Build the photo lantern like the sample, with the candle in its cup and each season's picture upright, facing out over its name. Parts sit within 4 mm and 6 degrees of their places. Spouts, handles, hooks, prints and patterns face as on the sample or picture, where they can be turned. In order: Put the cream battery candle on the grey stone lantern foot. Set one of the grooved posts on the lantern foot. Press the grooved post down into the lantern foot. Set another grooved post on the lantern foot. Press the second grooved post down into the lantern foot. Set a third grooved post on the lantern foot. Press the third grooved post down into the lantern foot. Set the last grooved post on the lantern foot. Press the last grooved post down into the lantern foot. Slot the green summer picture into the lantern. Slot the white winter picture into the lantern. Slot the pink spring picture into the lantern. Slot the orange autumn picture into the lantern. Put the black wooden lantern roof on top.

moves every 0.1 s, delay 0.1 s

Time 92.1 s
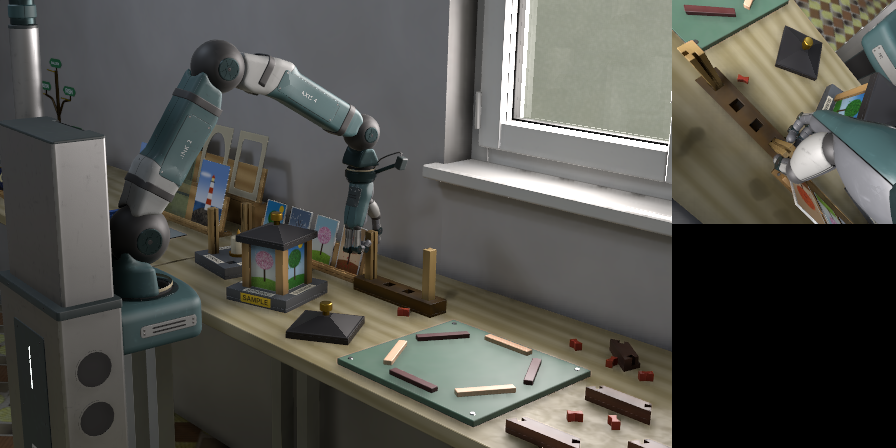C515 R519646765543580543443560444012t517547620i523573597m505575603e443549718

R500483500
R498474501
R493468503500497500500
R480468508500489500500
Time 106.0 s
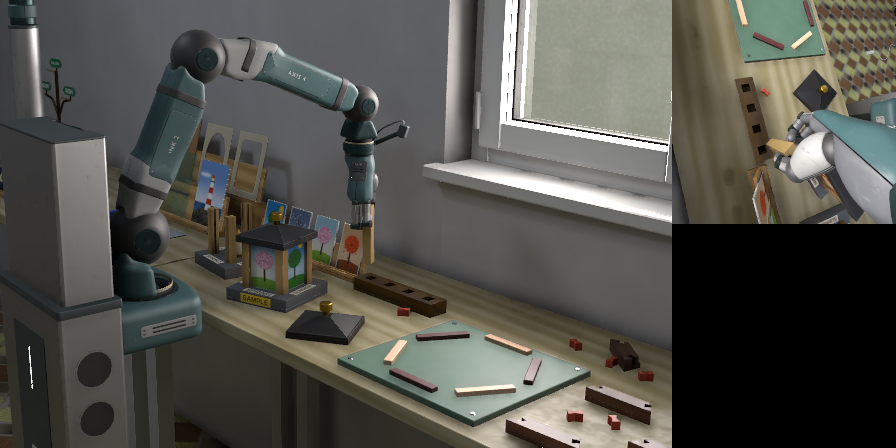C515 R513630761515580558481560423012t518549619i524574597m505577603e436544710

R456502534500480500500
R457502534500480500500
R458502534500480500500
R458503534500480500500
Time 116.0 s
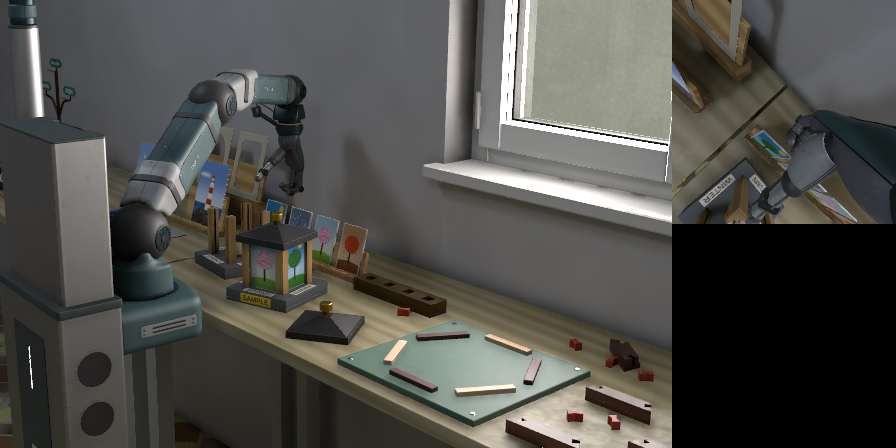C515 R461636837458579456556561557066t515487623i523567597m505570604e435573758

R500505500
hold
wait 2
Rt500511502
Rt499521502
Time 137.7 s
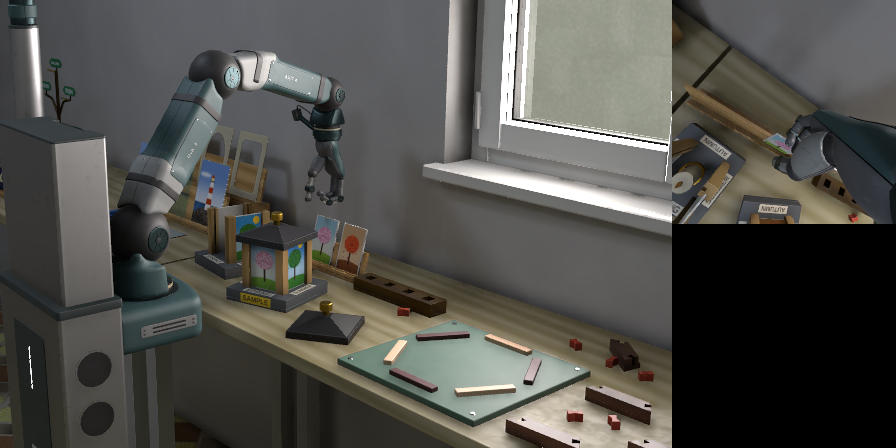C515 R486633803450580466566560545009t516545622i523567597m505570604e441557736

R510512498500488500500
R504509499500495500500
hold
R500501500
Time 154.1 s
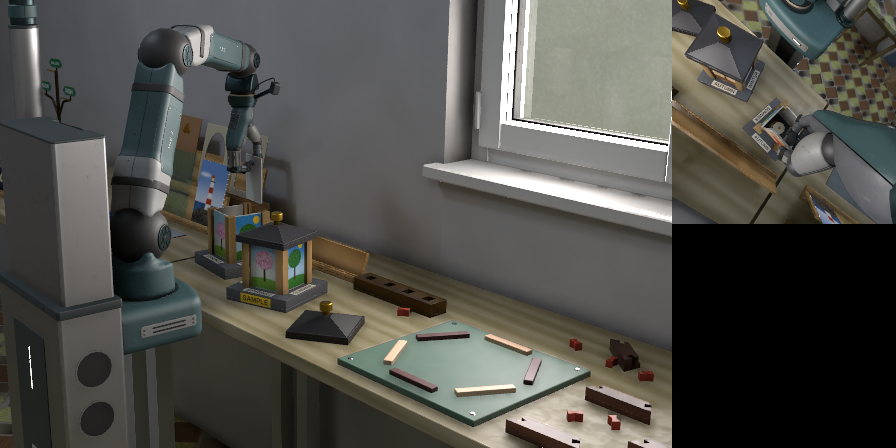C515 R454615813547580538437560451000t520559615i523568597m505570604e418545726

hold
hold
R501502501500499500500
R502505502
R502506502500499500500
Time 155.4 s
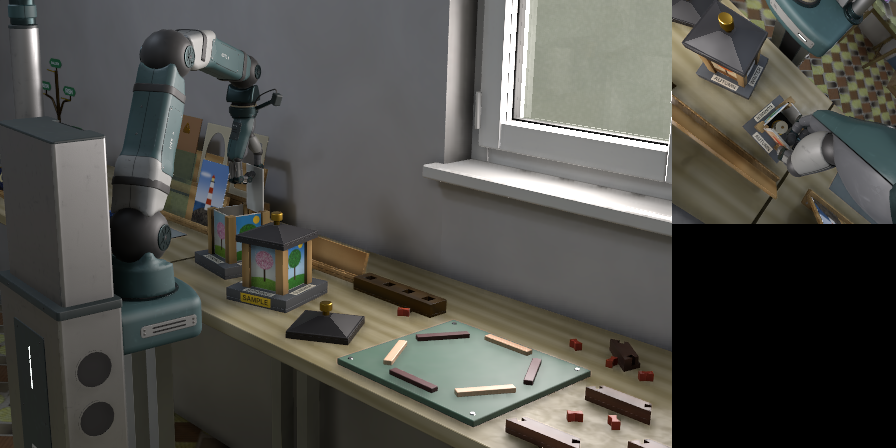C515 R455621814547580539438561450000t520559615i523568597m505570604e419546728

hold
R500501500
R500510500
R500519500
R499524500
R499525500
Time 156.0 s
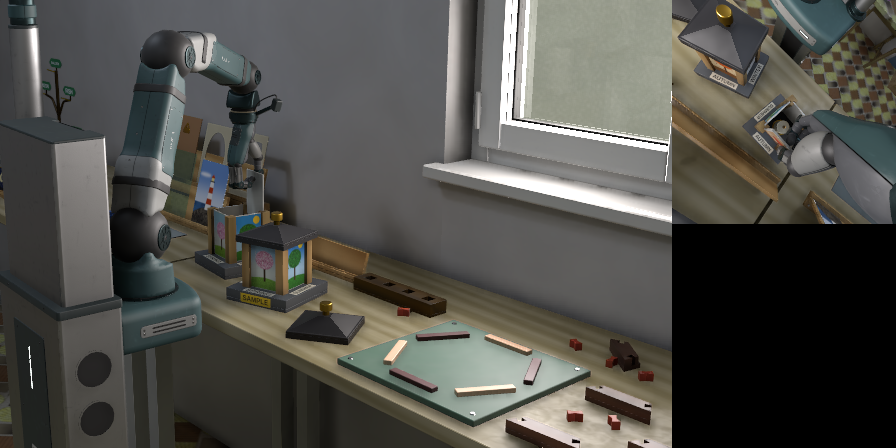C515 R455625814547580538438561450000t520559615i523568597m505570604e419546728

R500525499
R500524500
R500523500
R500522500
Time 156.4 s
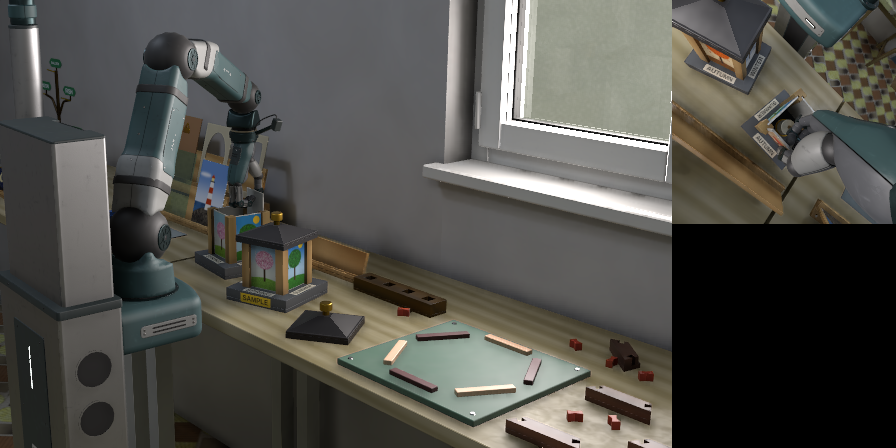C515 R455636814547580538438561450000t520559615i523568597m505570604e420547731

R500517499
R500512499
R500509500
R500507500
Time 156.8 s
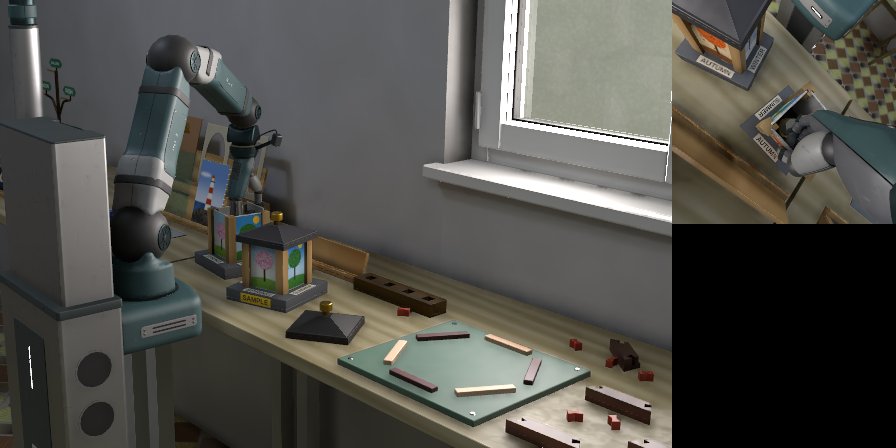C515 R455644814547580539438561450000t520559615i523568597m505570604e421549734

hold
hold
hold
Rt499494504
Rt501494503
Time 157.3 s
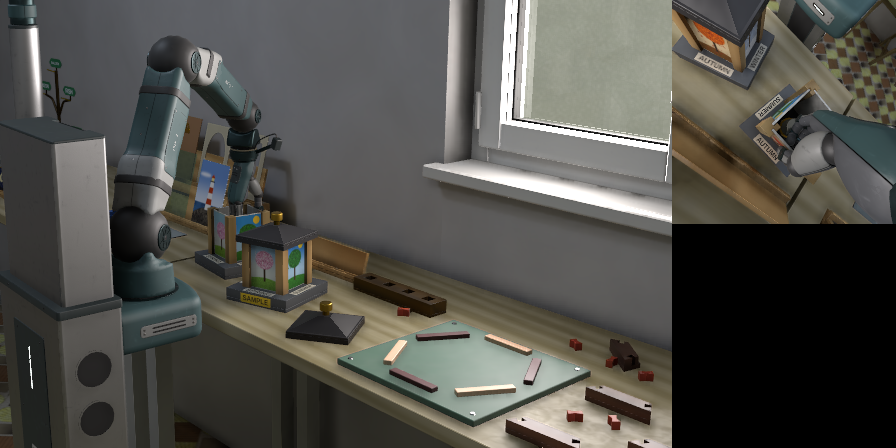C515 R455645814547580538438561450000t520559615i523568597m505570604e421549734

Rt503494503
Rt502494502
Rt500495502
Rt498495502
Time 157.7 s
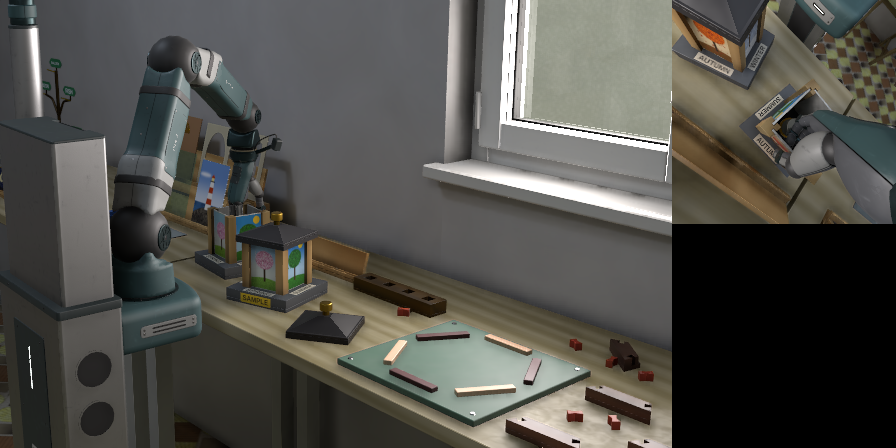C515 R455646814547580538438561450001t522552619i523567597m505570604e421549734

Rt498495502
Rt498495502
Rt499495501
Rt499496501
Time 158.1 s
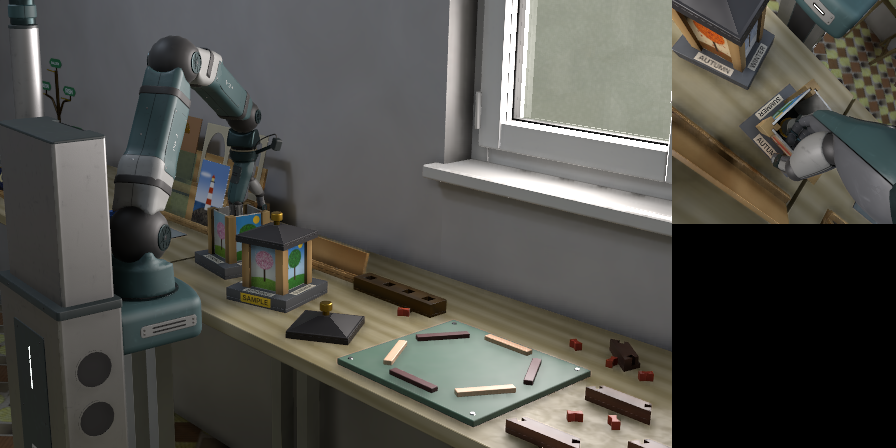C515 R455645814547580539438561450008t520546621i523567598m505570604e421549734

Rt499496501
Rt499496501
R500498500t497480502
R499487499
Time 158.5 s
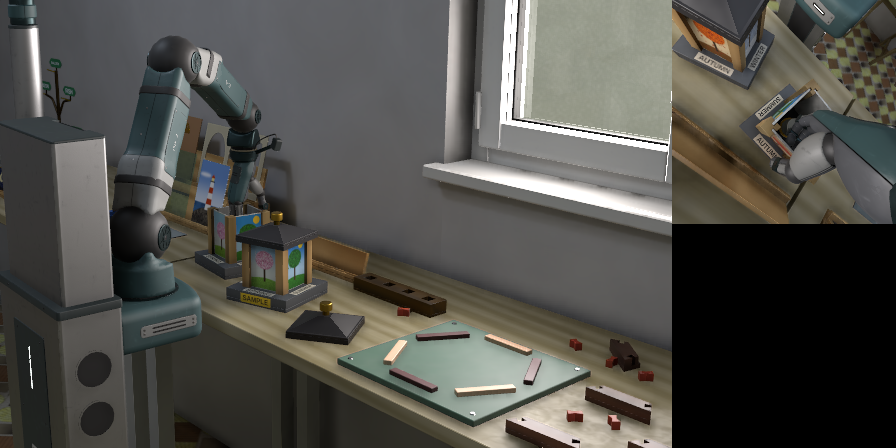C515 R455645814547580539438561450013t519541622i523567598m505570604e421549734

R498474495500502500500
R498468480500506500500t499494500
R499469463500510500500
R499475451500512500500
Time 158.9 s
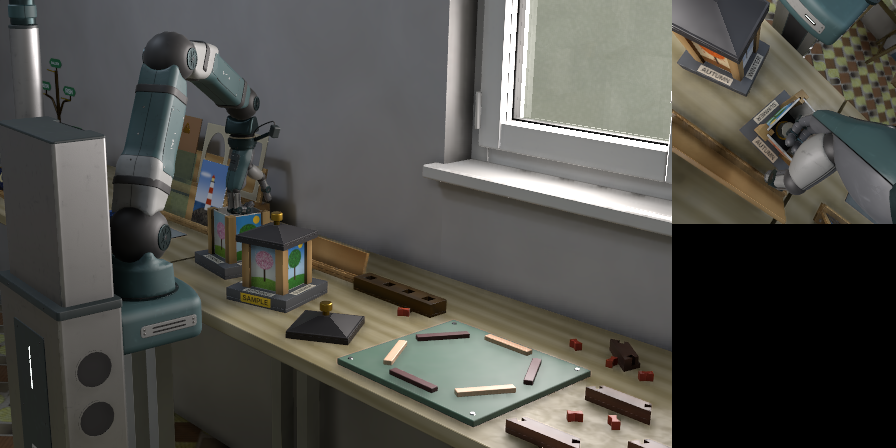C515 R454636810548579537436561452031t516523624i523567597m505570604e419546728

R499480444499513500500t500499500
R500483441499514500500
R500484440499514500500
R500485441499513500500
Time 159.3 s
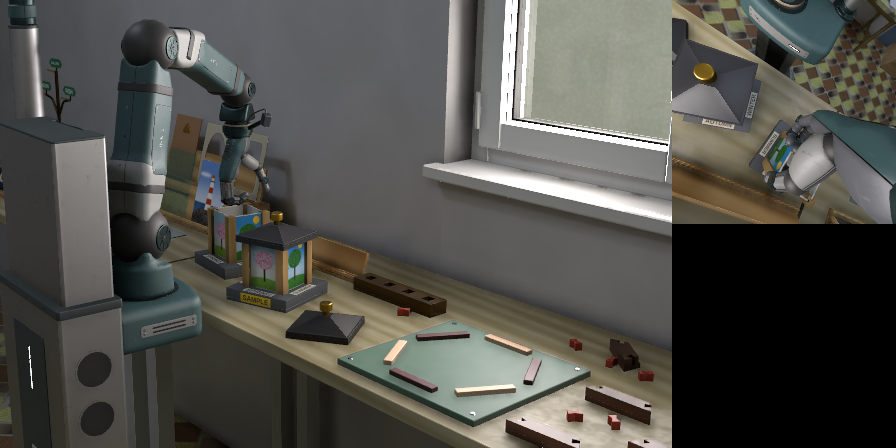C515 R454627786554579527429561466032t516522624i523567597m505570604e413539707

R502486441499514500500
R507490441499514501500
R513495441499514501500
R521502444499514501500
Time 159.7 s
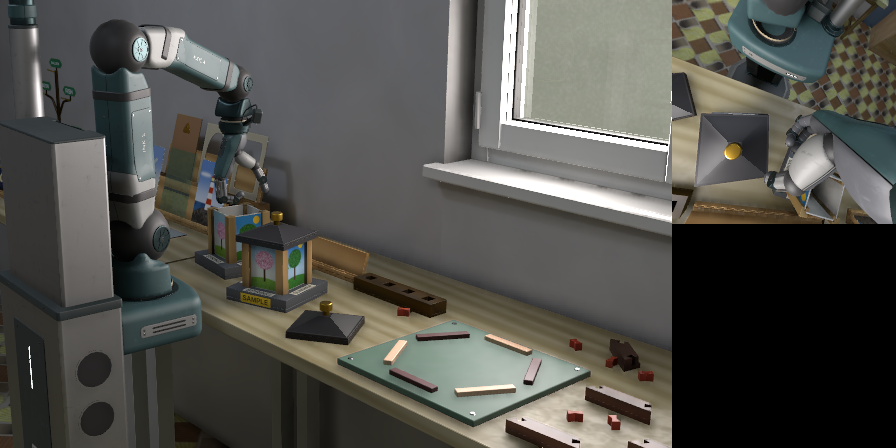C515 R456621760559579516423561480032t515522624i523567597m505570604e404539687

R522506457499511501500
R513505479499506501500
hold
hold
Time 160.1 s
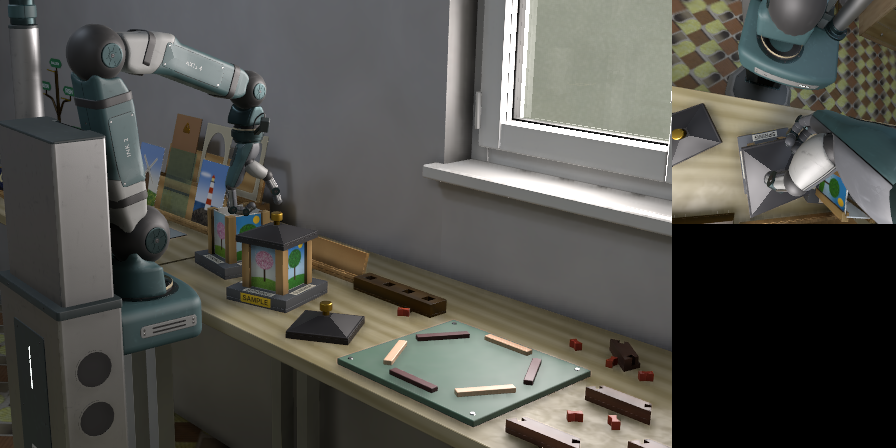C515 R463622742560580506421560492032t515522624i523567597m505570604e396540682

hold
R513501495500502500500
R526502489500505500500
R538503483500508500500
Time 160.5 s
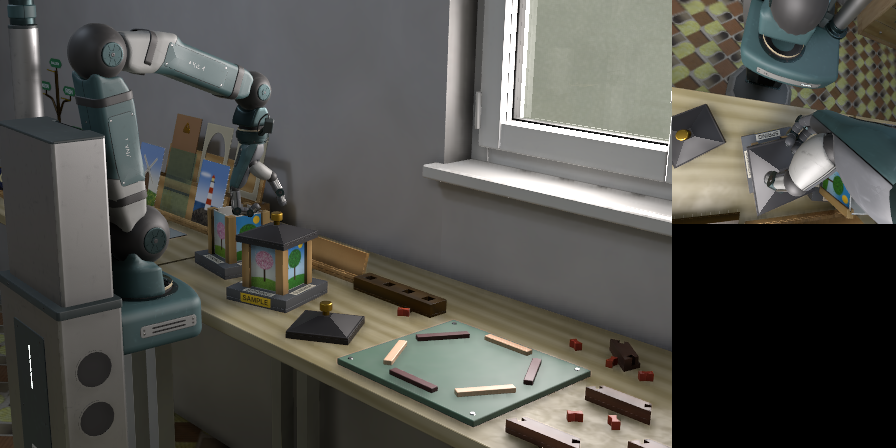C515 R467622741560580505420560494032t515522624i523567597m505570604e397540683

R545503478500510500500
R548503472500511500500
R546503465500511500500
R535502456500512499500
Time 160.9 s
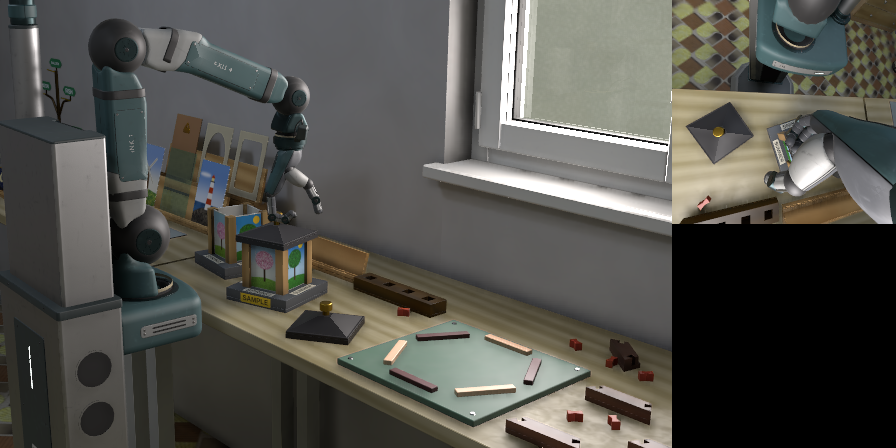C515 R486624730559580496420559505032t515522624i523567597m505570604e403538692

R524504450500512499500
R513517452500511499500
R506533459500511499500
R502545474500511500500
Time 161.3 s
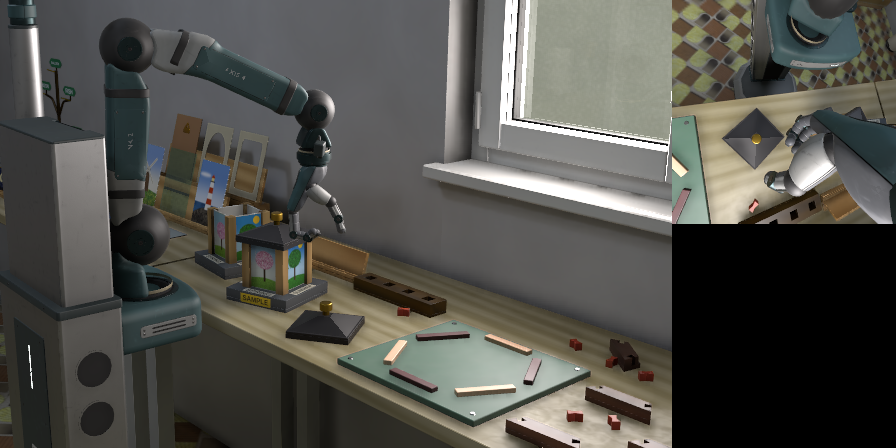C515 R495629709558580486422560519032t515522624i523567597m505570604e408538694

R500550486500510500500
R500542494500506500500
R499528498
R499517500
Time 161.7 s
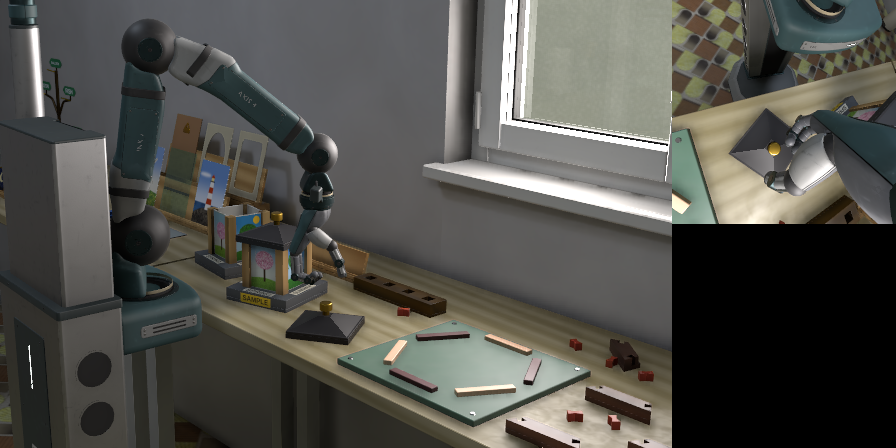C515 R496648703556580479425560527032t515522624i523567597m505570604e417539696

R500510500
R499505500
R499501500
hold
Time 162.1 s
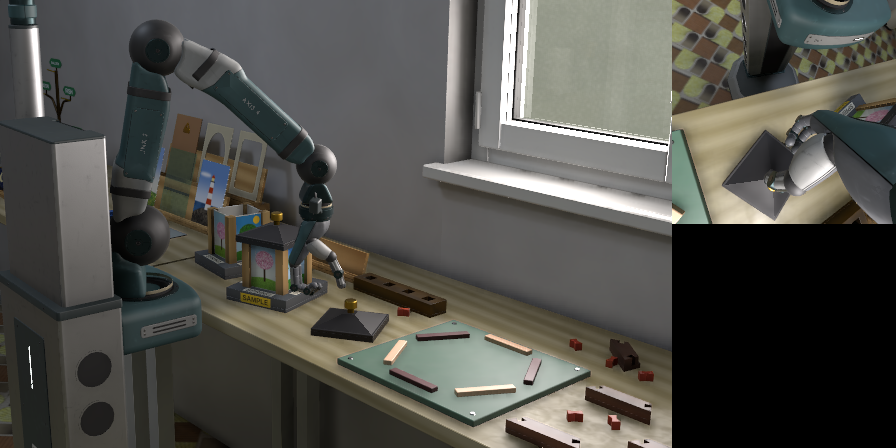C515 R496652703556580479425560527032t515522624i523567597m505570604e420539697

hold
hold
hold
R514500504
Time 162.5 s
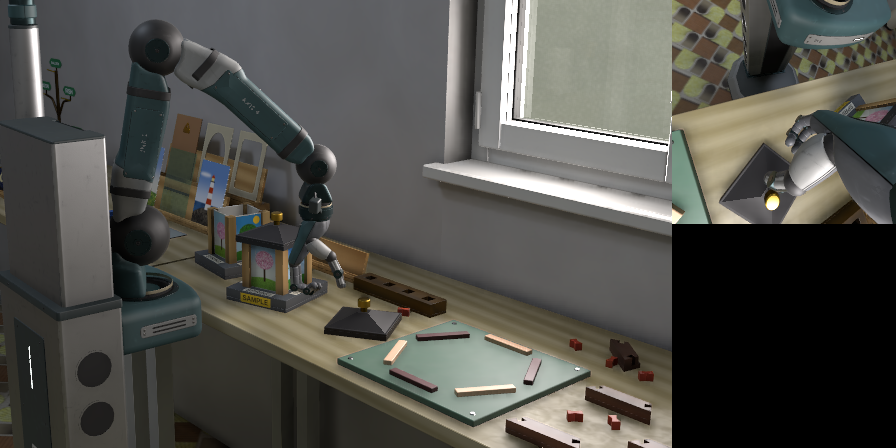C515 R495652704556580479425560527032t515522624i523567597m505570604e420539697

R527500507
R531500509
R526500508
R519500505500500499500
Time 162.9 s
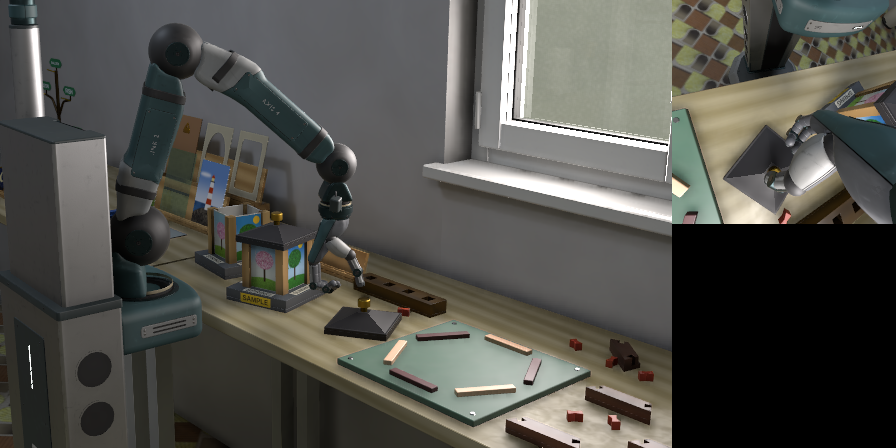C515 R506652707556580479425560527032t515522624i523567597m505570604e428541699

R512500503
R505499501
hold
R500500500
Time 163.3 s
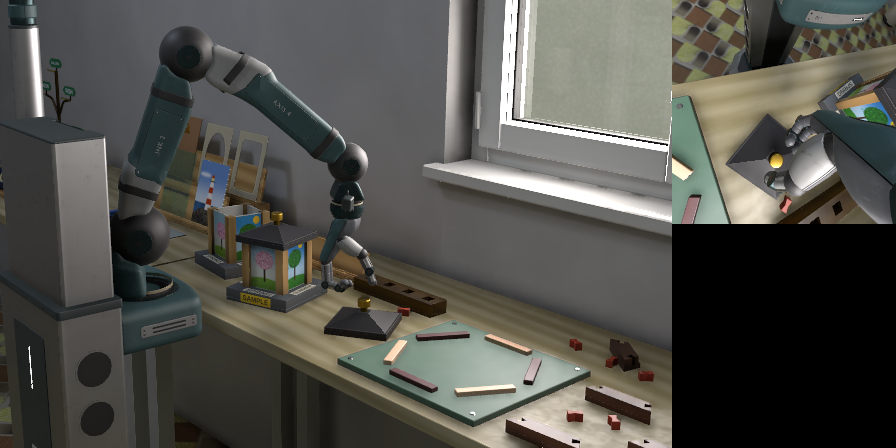C515 R510652708556580479425560527032t515522624i523567597m505570604e432542700

hold
R501501501
R505507502
R510515503
R509520502
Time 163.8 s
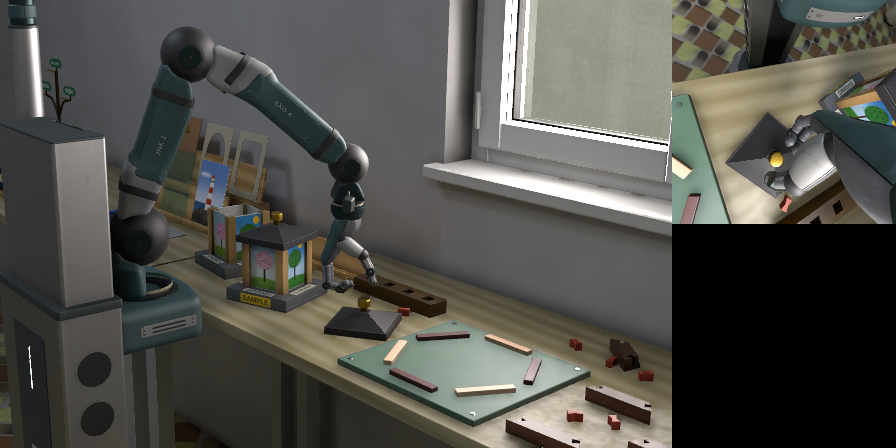C515 R511653708557580479425560527032t515522624i523567597m505570604e434542700

R504519501
R502514499
R503509498
R503504499
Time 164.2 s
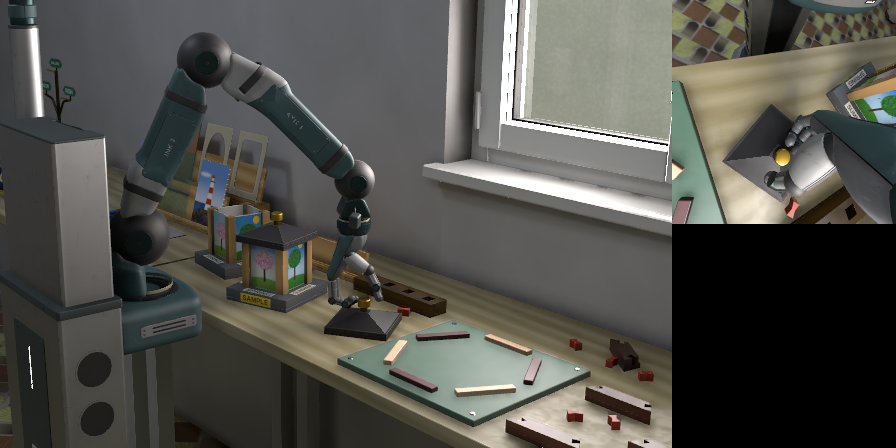C515 R514661709556580479425560527032t515522624i523567597m505570604e440545701

hold
Rm500501500
hold
Rt500507500
Rt498508500
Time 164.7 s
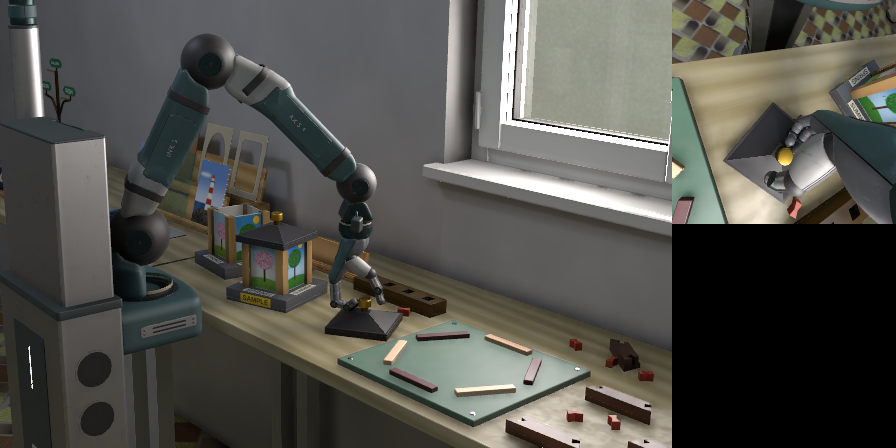C515 R515662708557580479425560527032t515522624i523567597m505570603e441545701

Rt499512499
Rt500513498
Rt502513497
Rt502512497
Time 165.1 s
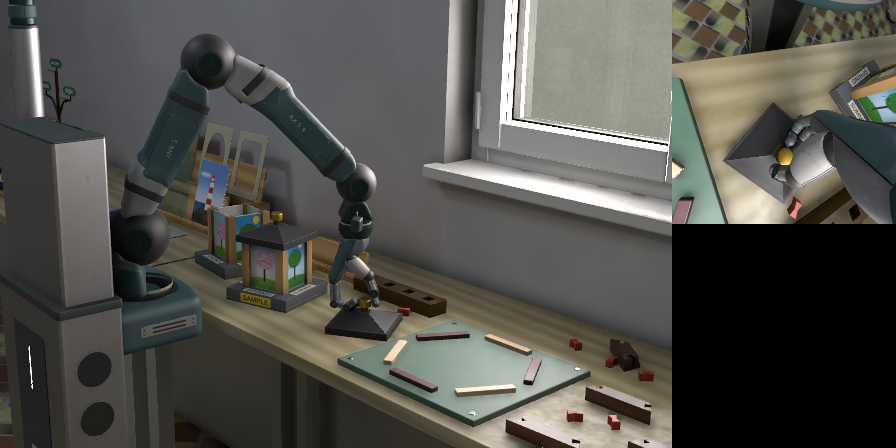C515 R514662708557580479425560527018t515536623i523567597m505570603e441545701

Rt502512497
Rt502513496
Rt502514495
Rt502514495
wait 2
R500494500
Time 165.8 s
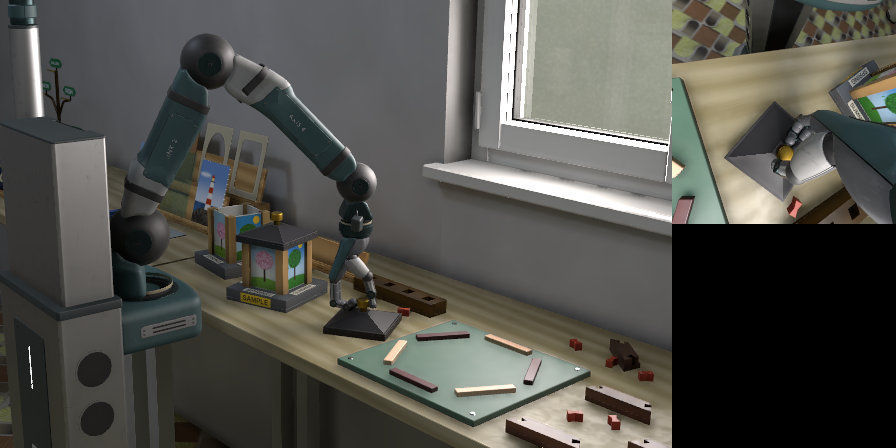C515 R515661708557580479425560527014t516541622i523569597m505571603e441545701

R500485500
R499474502
R498466505500499500500
R497458511500497500500
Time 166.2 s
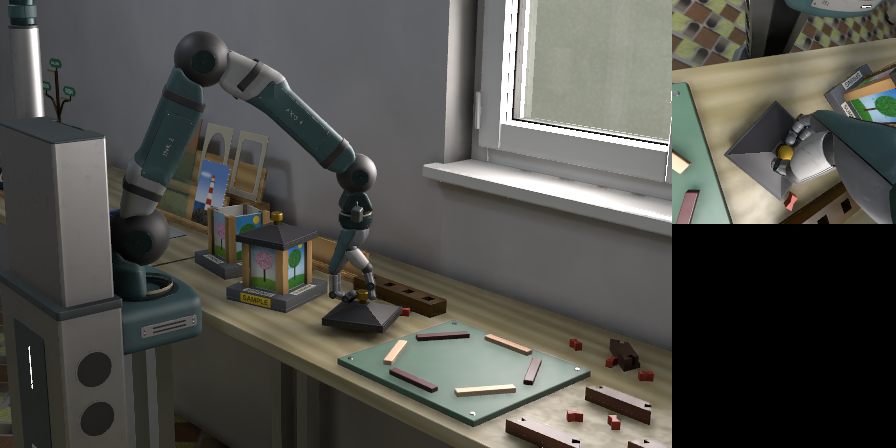C515 R514655709557580479425560527014t516542622i523570598m505571604e437544701

R496454518500494500500
R493456527500492500500
R491461533500491500500
R491466538500490500500
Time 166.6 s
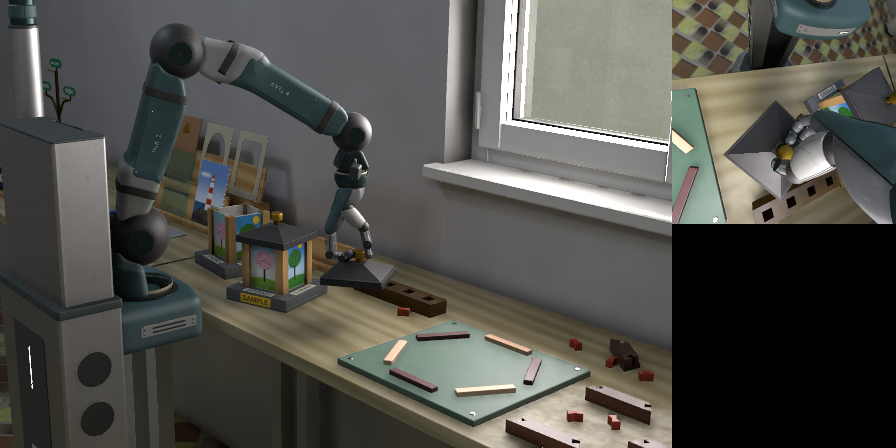C515 R512636717558580484423560521014t516542622i523570598m505571604e427540700

R490469541500490500500
R489471543500490500500
R488472544500491500500
R489472544500490500500
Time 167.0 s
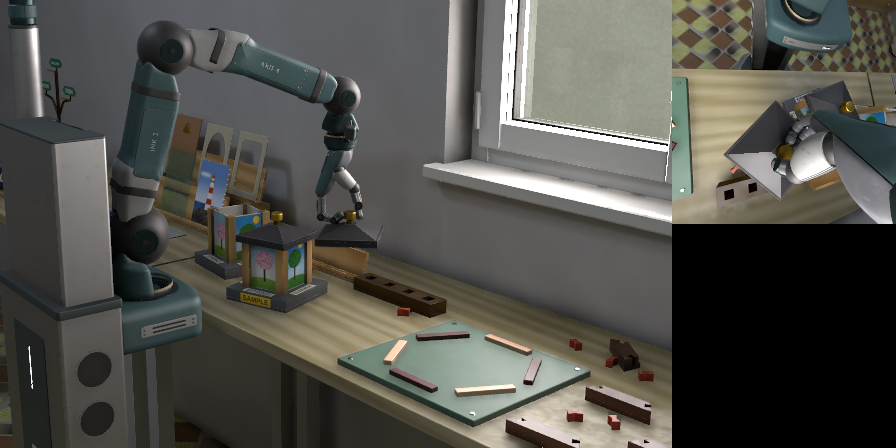C515 R508622734560580493421560510014t516542622i523570598m505571604e422540702

R489473544500490500500
R487474544500490500500
R484476544500490500500
R479481544500490500500
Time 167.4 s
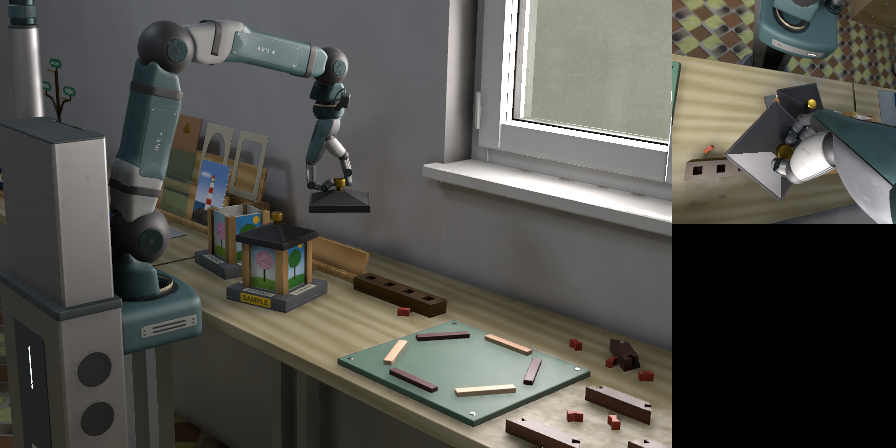C515 R502610754560580502420560498014t516542622i523570598m505571604e422540705

R474487543500490500500
R469495541500490500500
R464501538500490500500
R461508534500490500500
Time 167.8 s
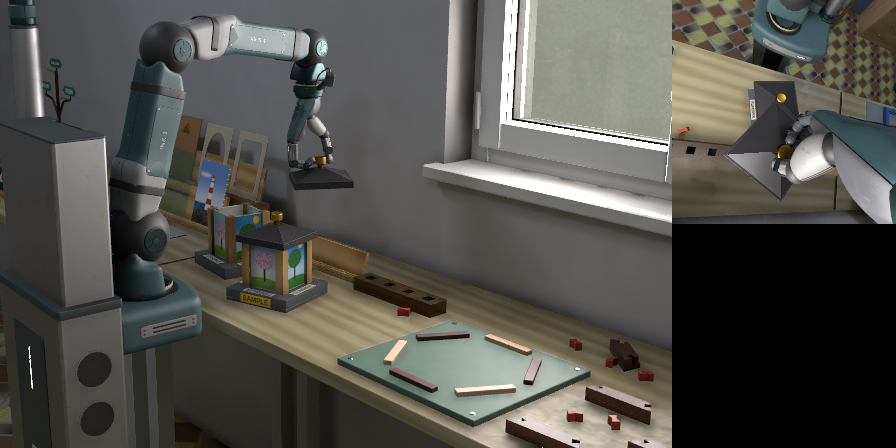C515 R491604773559580510421560486014t516542622i523570598m505571604e422541710

R459513530500490500500
R458516528501490500500
R458517528501490500500
R458517528500490500500
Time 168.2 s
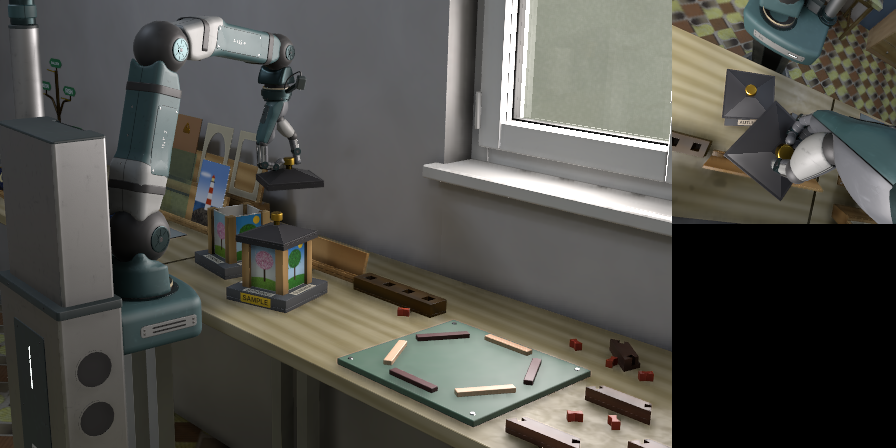C515 R470609789557580520425560473014t516542622i523570598m505571604e417541713

R457517528500490500500
R458517527500490500500
R460517525500491500500
R470519519500493500500
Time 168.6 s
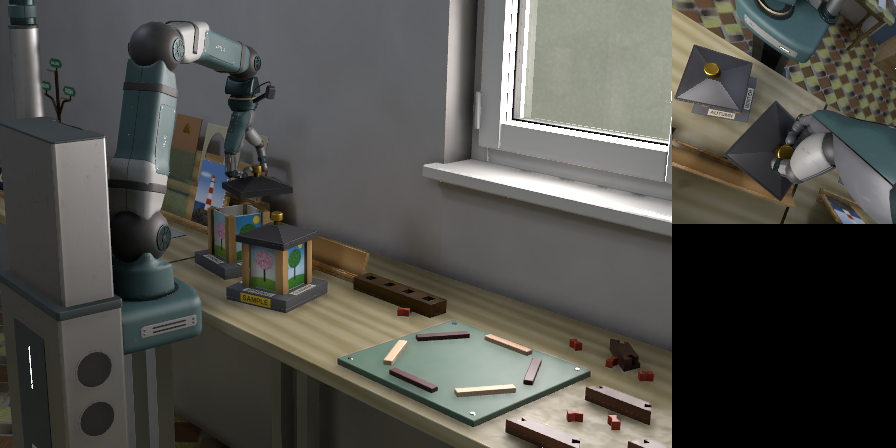C515 R454615799554580527429560463014t516542622i523570598m505571604e416541716

R482519512500495500500
R493515505501497500500
R498511501
hold
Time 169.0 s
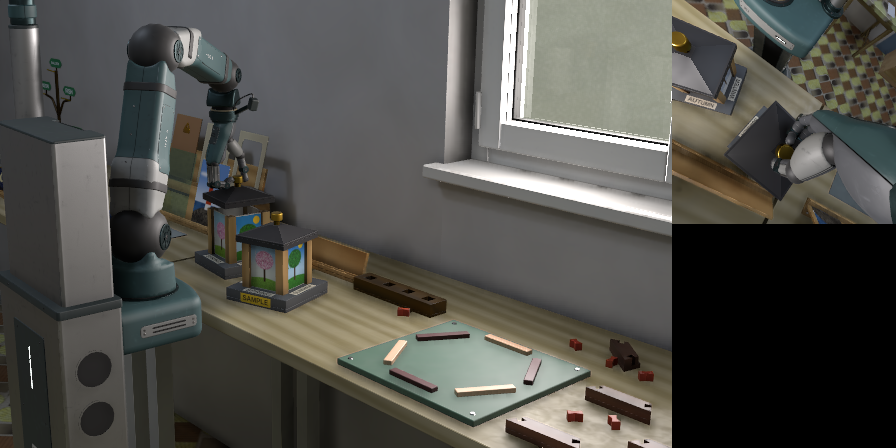C515 R445623806551580531432560458014t516542622i523570598m505571604e415542721

hold
R500500500
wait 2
R500502500500499500500
R500505501500498500500
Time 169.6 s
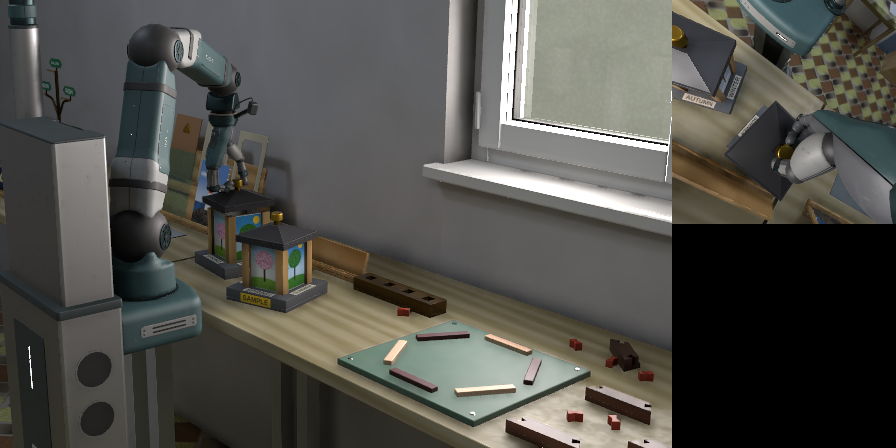C515 R444624806551580532432560458014t516542622i523570598m505571604e414542721

R500506501500497500500
R499506501500497500500
R499505500500498500500
R500505500
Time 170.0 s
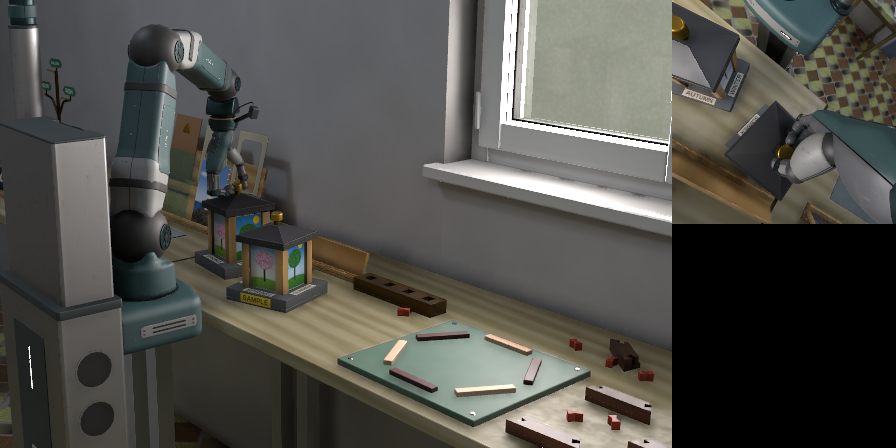C515 R444627806550580534434560455014t516542622i523570598m505571604e415543721

R501506500
R501506500
R500506500
R500505500
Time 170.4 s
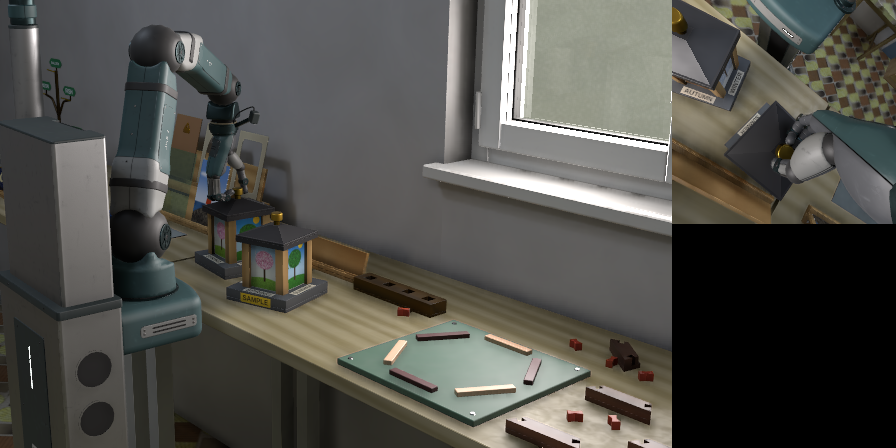C515 R444630806550580534434560455014t516542622i523570598m505571604e415543722

R500503500
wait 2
Rt501492501i500499500
Rt502491501
R501502500t503491501
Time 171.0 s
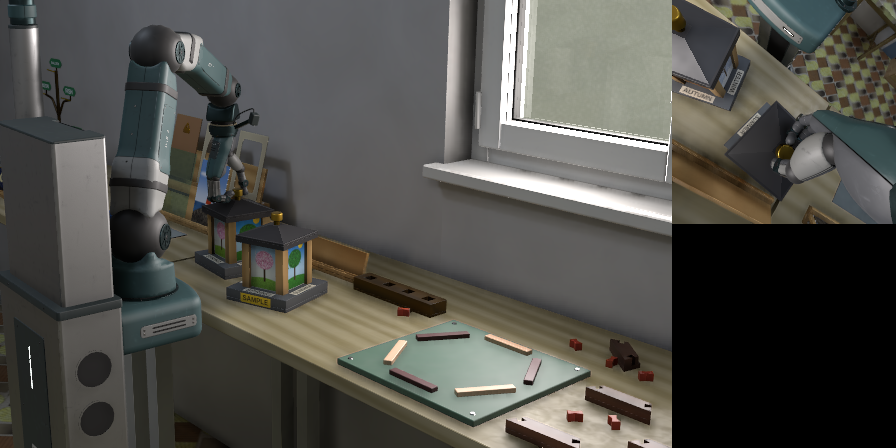C515 R444630806550580534434560455014t517541622i523569597m505571603e415543723

Rt501494500i500501500
Rt499500500m500501500
Rt498503500
hold
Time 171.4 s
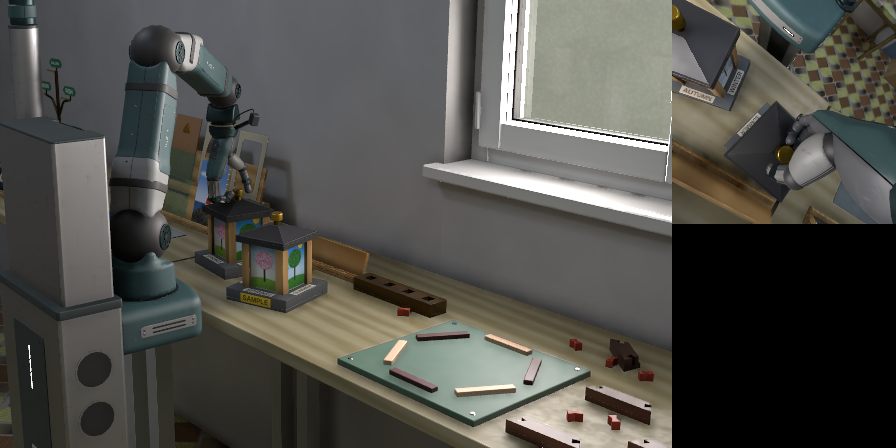C515 R444631806550580534434560455022t518533623i523570597m505570603e415543723

hold
hold
R498496498
R496489497
R497480498t499497500
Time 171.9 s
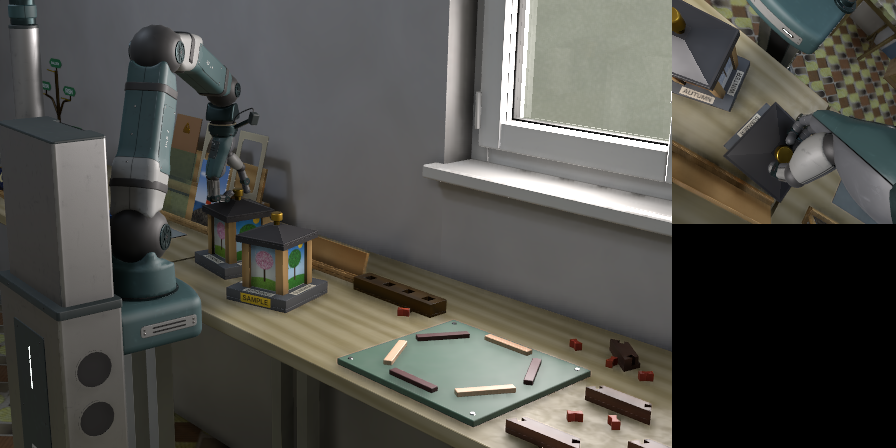C515 R444629806550580534434560455020t517535623i523570597m505571603e415543722

R499471498t499496500
R499462494t499493501
R498458489t499494501
R497465485t499495501
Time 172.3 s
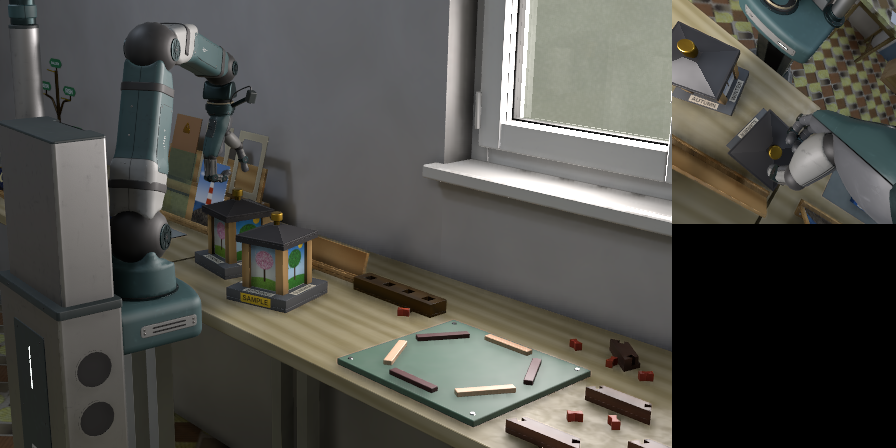C515 R443615804550580534434560455025t516530624i523570597m505571603e414541718

R497476483t499496500
R497486486
R498493490
hold
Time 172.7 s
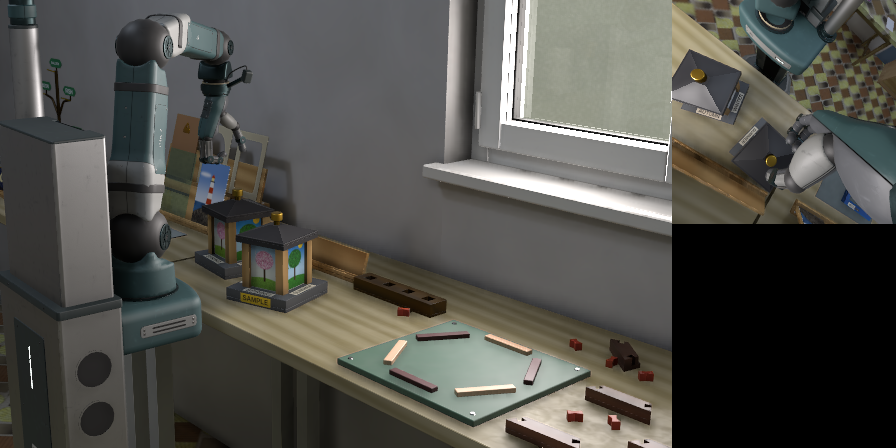C515 R442606797550580534434561455030t515526624i523570597m505571603e412540710

R500500499
hold
hold
hold
